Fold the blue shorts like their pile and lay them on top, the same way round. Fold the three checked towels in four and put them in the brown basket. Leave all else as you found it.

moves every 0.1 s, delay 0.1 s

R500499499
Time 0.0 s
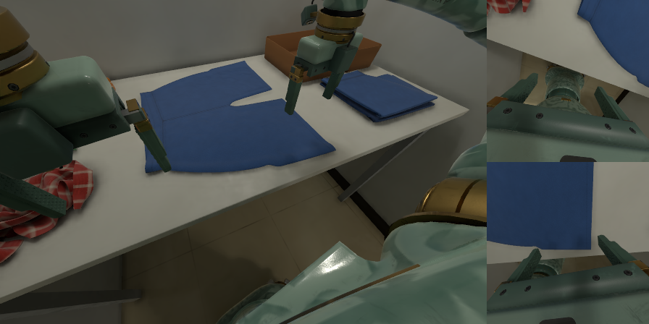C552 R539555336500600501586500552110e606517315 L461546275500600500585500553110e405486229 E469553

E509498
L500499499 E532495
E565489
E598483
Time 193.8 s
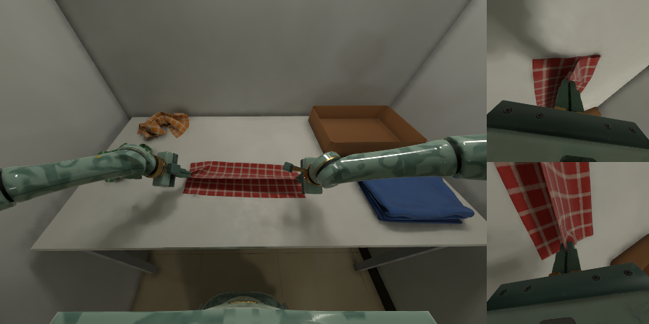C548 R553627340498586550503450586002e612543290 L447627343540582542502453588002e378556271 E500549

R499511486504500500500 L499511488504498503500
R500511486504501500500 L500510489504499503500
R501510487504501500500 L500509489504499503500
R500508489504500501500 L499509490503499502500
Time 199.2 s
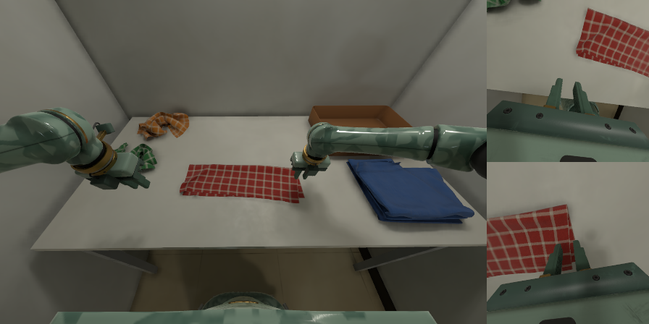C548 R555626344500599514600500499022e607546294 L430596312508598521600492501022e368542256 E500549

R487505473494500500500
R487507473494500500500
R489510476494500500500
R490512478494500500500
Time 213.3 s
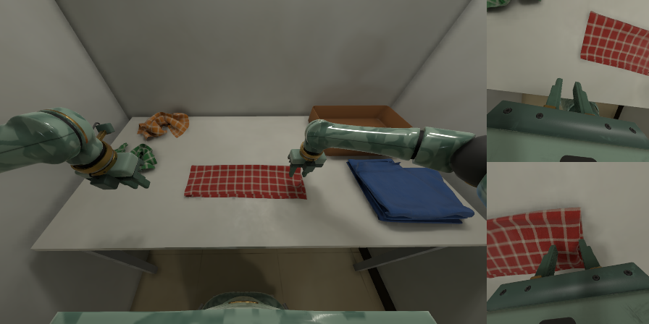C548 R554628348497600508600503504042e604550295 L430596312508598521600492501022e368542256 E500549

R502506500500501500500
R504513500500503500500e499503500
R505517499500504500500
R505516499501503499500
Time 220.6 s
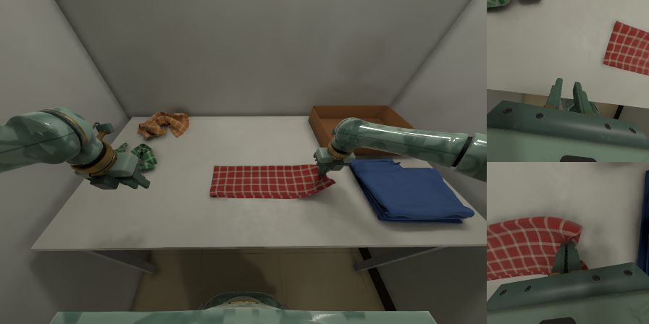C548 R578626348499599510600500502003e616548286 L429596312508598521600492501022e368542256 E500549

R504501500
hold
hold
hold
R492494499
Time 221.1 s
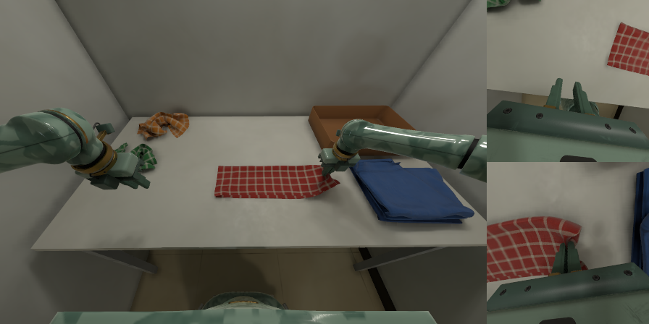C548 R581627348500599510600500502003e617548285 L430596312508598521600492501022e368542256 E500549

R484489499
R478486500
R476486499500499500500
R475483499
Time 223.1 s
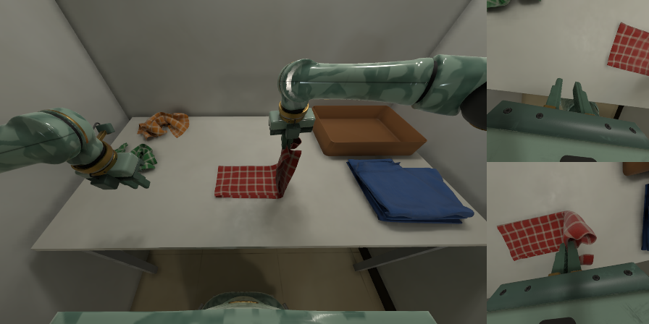C548 R535590347510598514599490501003e590525302 L430596312508598521600492501022e368542256 E500549

hold
hold
hold
hold
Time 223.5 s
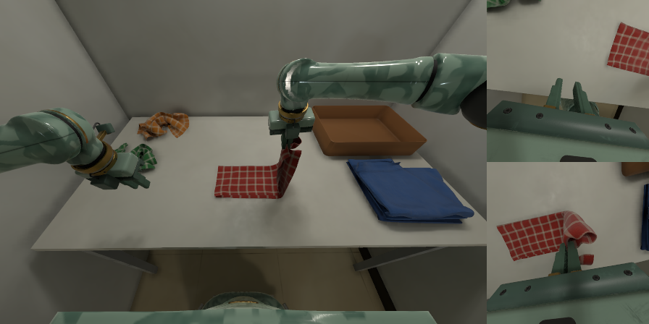C548 R534589347510598514599489501003e590525302 L430596312508598521600492501022e368542256 E500549

hold
hold
hold
hold
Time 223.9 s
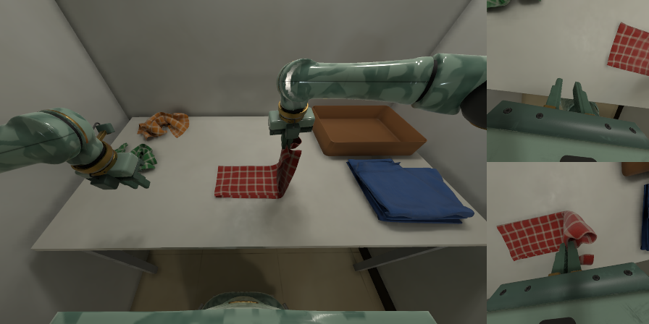C548 R534589347510598514599489501003e590525302 L430596312508598521600492501022e368542256 E500549

hold
R499501500
R494505500
R488510499
R485513499501500499500
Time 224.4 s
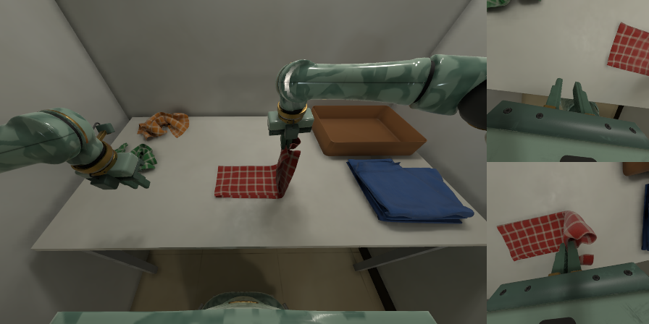C548 R533591347510598514599490501003e589526303 L429596312508598521600492501022e368542256 E500549

R485514499
R484515499
R482515499500500499500
R480516499
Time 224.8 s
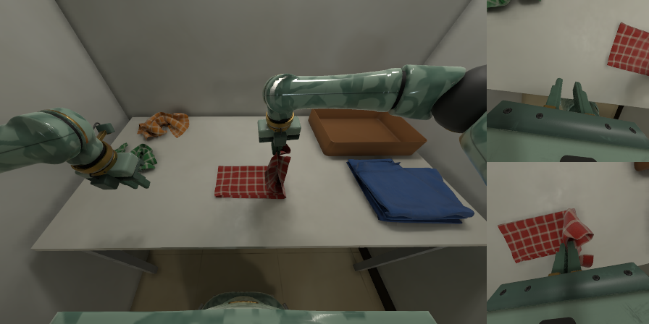C548 R527597347511598515599489501003e583529305 L430596312508598521600492501022e368542256 E500549

R478518499501501499500
R478519499
R476521499501500499500
R475521499
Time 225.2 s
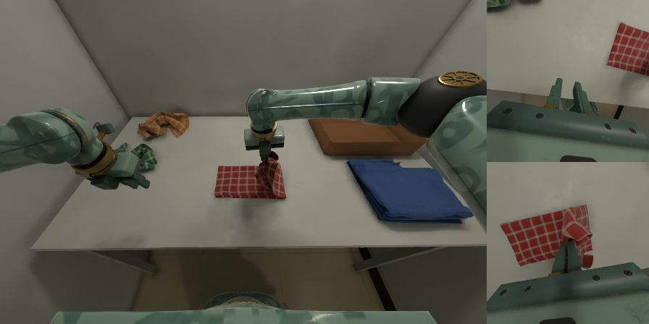C548 R518605347513598515599487500003e574533308 L430596312508598521600492501022e368542256 E500549

R474521499501500499500
R474521499501500499500
R474521499501500499500
R474521498501500498500
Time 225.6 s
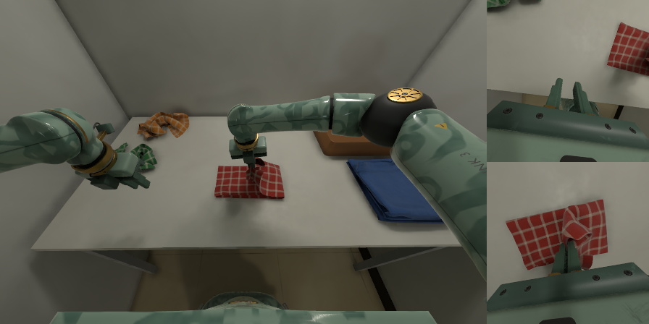C548 R507614346515598516599485500003e561540309 L430596312508598521600492501022e368542256 E500549

R475521498
R476519499501500499500
R477517499501500499500
R479515499501500499500
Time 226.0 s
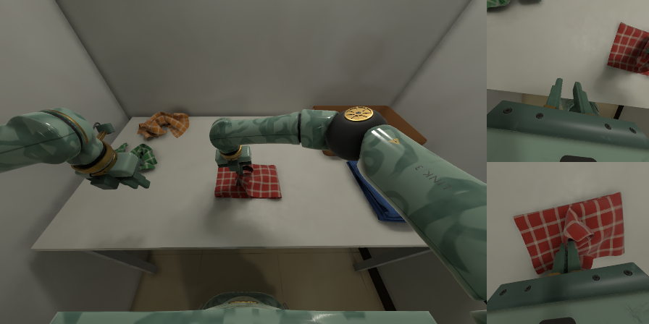C548 R496623346517597516598483499003e548547307 L430596312508598521600492501022e368542256 E500549

R480515499
R482514499501500499500
R483513499
R484512499
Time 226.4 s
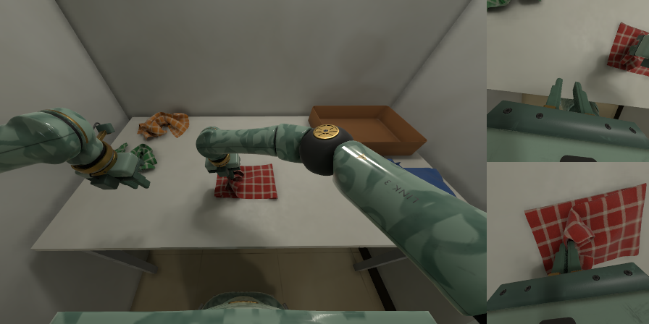C548 R488630346519597517598481499003e537553303 L430596312508598521600492501022e368542256 E500549

R486510500501500499500
R491505500
hold
hold
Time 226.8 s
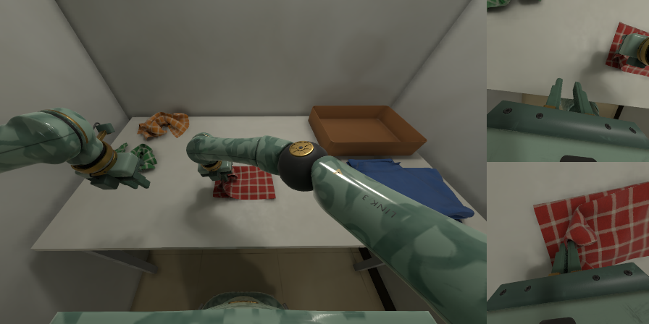C548 R482634345520596517598480499003e528558298 L430596312508598521600492501022e368542256 E500549

R501500500
hold
hold
hold
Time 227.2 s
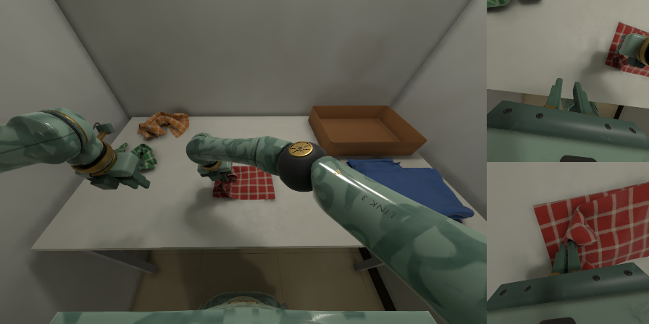C548 R482634346520596518598480499003e528558298 L430596312508598521600492501022e368542256 E500549

hold
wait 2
R500500499500500500515
hold
hold
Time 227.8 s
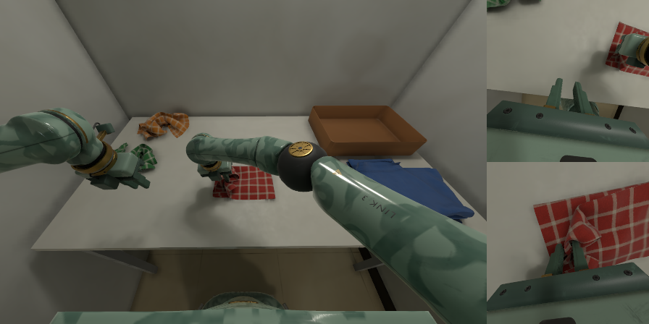C548 R482634345520596518598480499018e528558298 L430596312508598521600492501022e368542256 E500549

R500499500
R499500500501500502500
R495501500502499506500
R492501500503499509500
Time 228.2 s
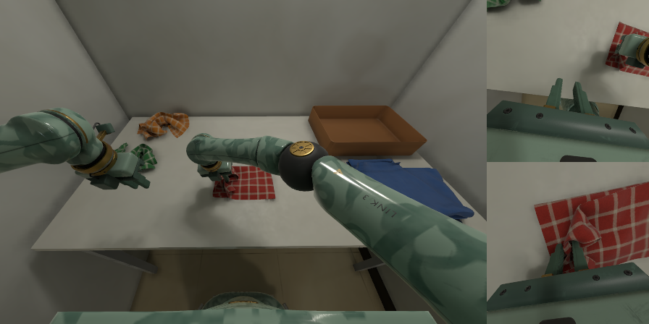C548 R481635345518597519598482499018e529558299 L430596312508598521600492501022e368542256 E500549

R490501499504498510500e515495508
R487501499504498510500e512495506
R483500499504498510500
R481498499504498510500
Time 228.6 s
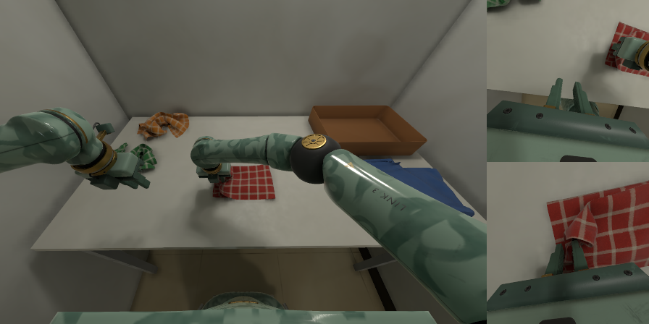C548 R476635345504597524600496501018e534556302 L430596312508598521600492501022e368542256 E500549

R480497498504497510500
R485495498503497508500
R494490498502497503500
R503484498501497500500
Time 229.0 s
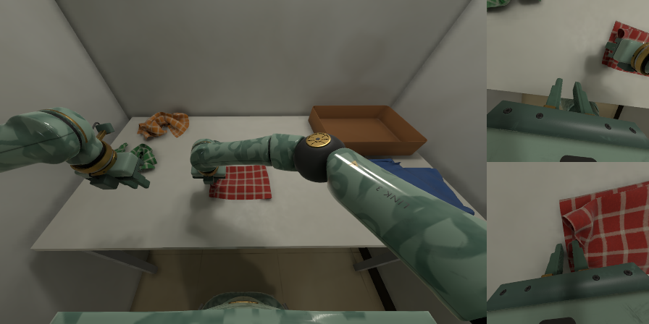C548 R469633345491595529600508505018e536556302 L430596312508598521600492501022e368542256 E500549

R509478496500497499500
R513474494500497499500
R515474492500496499500
R516479492500495499500
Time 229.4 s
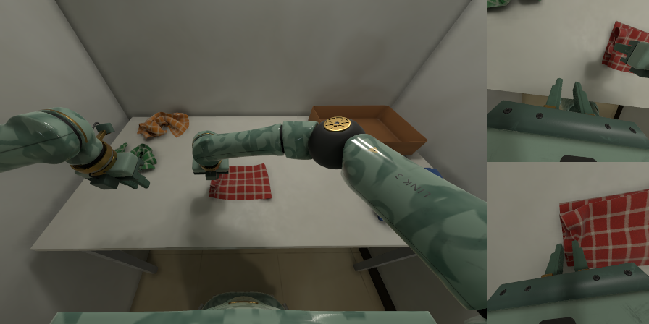C548 R473624343490595529599507510018e542550305 L430596312508598521600492501022e368542256 E500549

R517487492500493498500
R518493492500491497500e516489504
R519496492499489496500
R520496491499488497500
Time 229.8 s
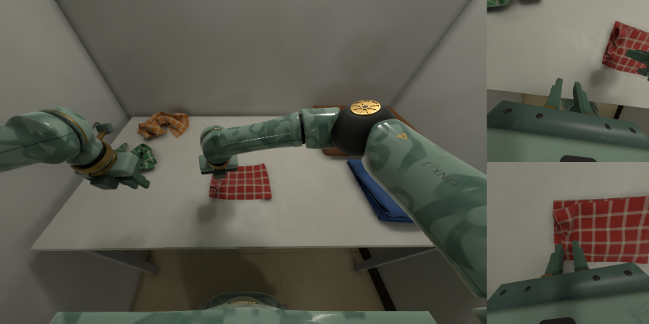C548 R480619340490595529598504522018e551544308 L430596312508598521600492501022e368542256 E500549

R521496491500488497500
R522497491500489497500
R523498491499489497500
R524497491499489497500
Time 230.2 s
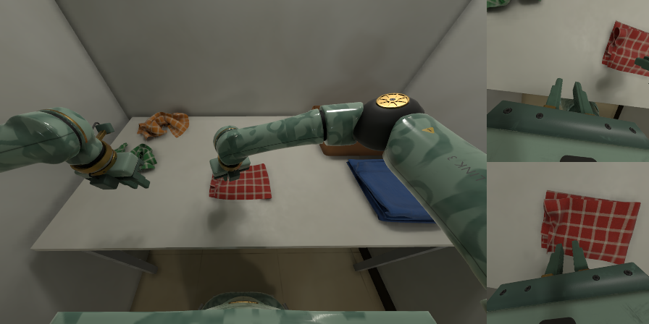C548 R489617336489596526593500538018e560541309 L430596312508598521600492501022e368542256 E500549

R524497491500489497500
R524498491500489497500
R524499491500490497500
R524499491499491497500
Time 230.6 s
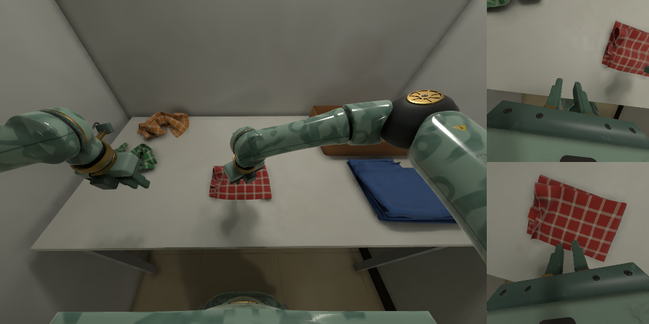C548 R499616332489596525585496553018e571540308 L430596312508598521600492501022e368542256 E500549

R525499491499491497500
R524499491500491497500
R523499492500492498500
R522499492500492498500
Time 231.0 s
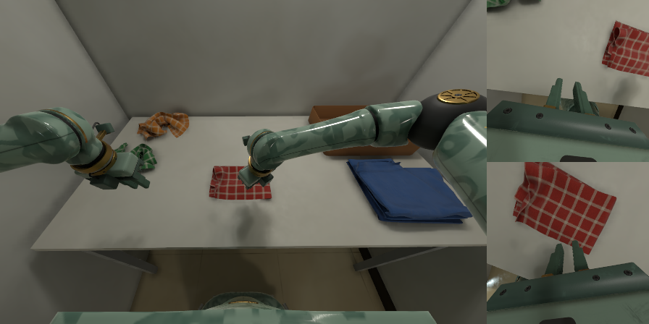C548 R510616329490597523577493564018e581538307 L430596312508598521600492501022e368542256 E500549

R521499493500492498500
R521499493500493498500
R521499493499494498500
R521500493499494498500
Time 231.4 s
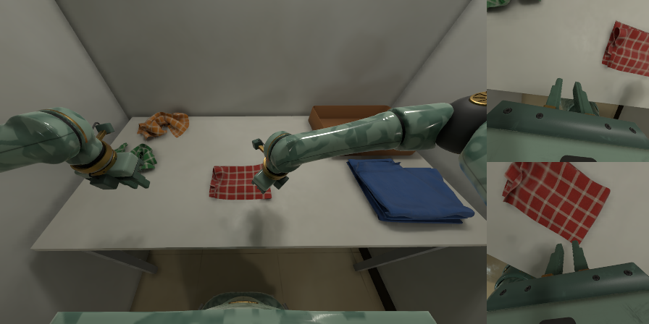C548 R519616326490597522569491572018e590538304 L430596312508598521600492501022e368542256 E500549

R520500493500493498500
R516500494500495498500
R508499497500498499500
hold
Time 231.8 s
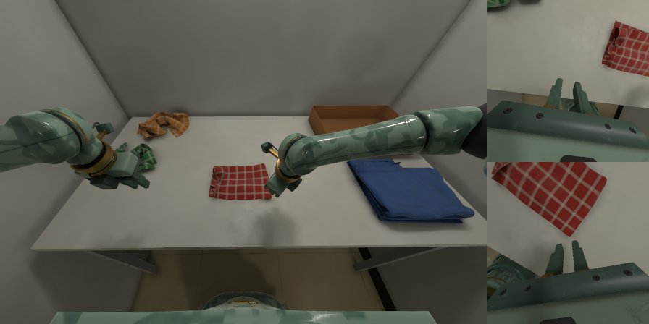C548 R526616324491597521563490577018e597537300 L429596312508598521600492501022e368542256 E500549

R500500500
hold
R501500500500499500500 L503501501500502500500
R502499501499498500500 L509504502500506501500
R503500503499497499503 L513507504499509502500
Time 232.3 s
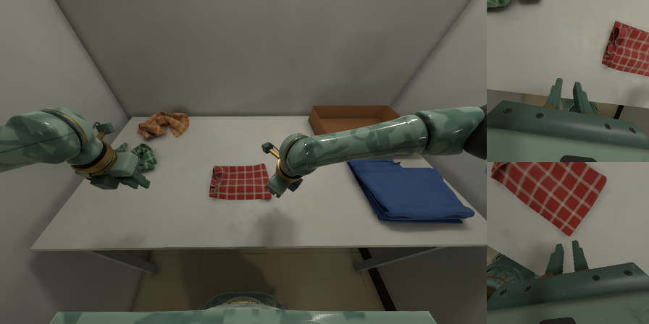C548 R527616324491597521562490578018e598537300 L430596312508598521600492500022e368542257 E500549

R503500504499496499500 L515507505499511502500
R503500504499495499500 L516508505500512502503
R503500504499495499500 L517509504500512503500
R503500505499495499500 L518510505500513503500
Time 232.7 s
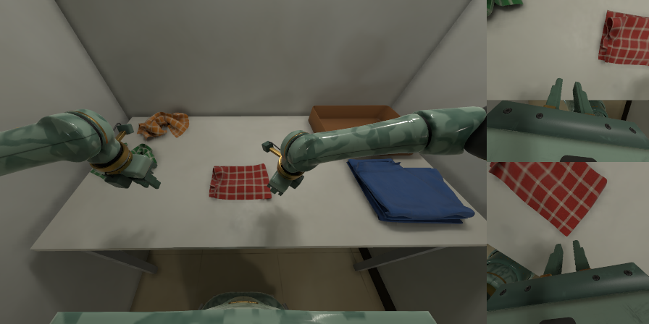C548 R528616325491598518558490581021e599537300 L436599314508598518599495484025e371544264 E500549

R503501506499495499500 L519510506500514503500
R504501508499495499503 L520511507500515503500
R504501508499494499500 L521512507499516503500
R503501509499494499500 L521513507499516503503
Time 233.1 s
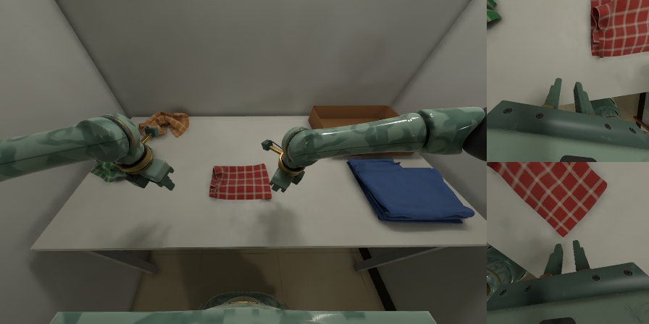C548 R529617328491598516551491585024e599538300 L444604317507598516593499464025e377547273 E500549

R503501510499494499500 L522514507500517503500
R503501512499493499504 L523515508500518503500
R503502512499493498500 L523516508500519504500
R502502513499493498500 L524516509500519504500
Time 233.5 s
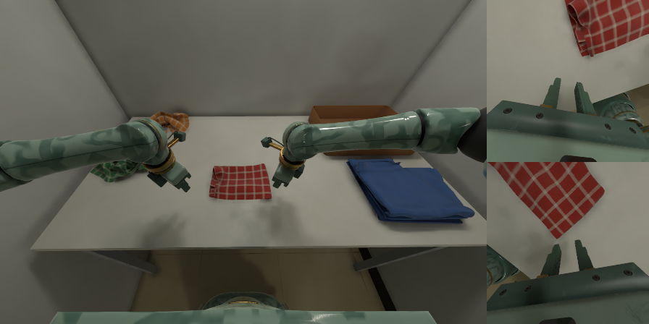C548 R531617332491599513543492590028e598539300 L453610320506599513581503442028e385551282 E500549

R502502513499493499500 L523516509500519503500
R502503513498493499505 L522516508499519503500
R501503513498492499500 L522516508499519503503
R500502514497491499504 L521517508499518502500
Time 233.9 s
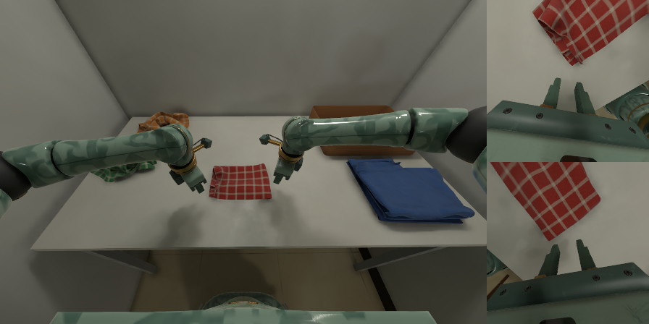C548 R531618338492599510533493594033e596541301 L463617324504599510561506421028e395556290 E500549

R501503514497490499500 L519516508500517502500
R500504515497490499503 L518515507500516502500
R500504515497491499500 L518515506500515502500
R499504515498492499503 L517514507500515502500
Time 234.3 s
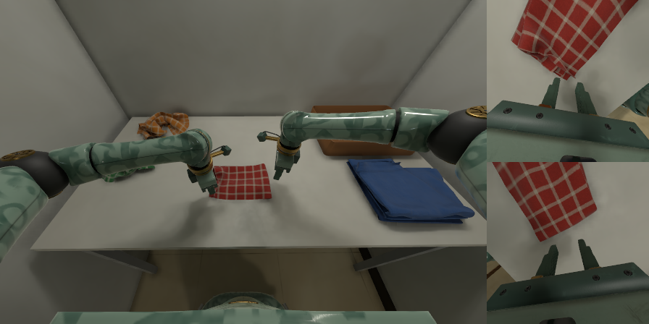C548 R532620344493600504519497598040e592543303 L471625328502600508539506408031e405561294 E500549

R500504514498493499500 L515514506499514501500
R500503514498493500503 L513512506499512501500
R499503513498493500500 L512512505500512501500
R500504513498493499500 L512512505500512501500
